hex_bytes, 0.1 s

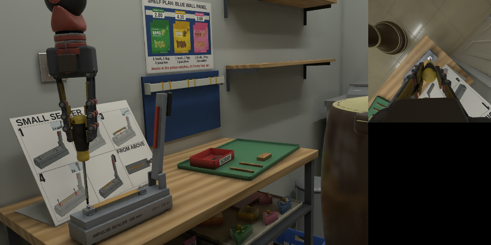R -231 132 730, 1 100 -1, -100 1 -3, 32. Camera 380, -1 17 99, 100 5 0

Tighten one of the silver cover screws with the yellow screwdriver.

8048038297FE7F484CD45
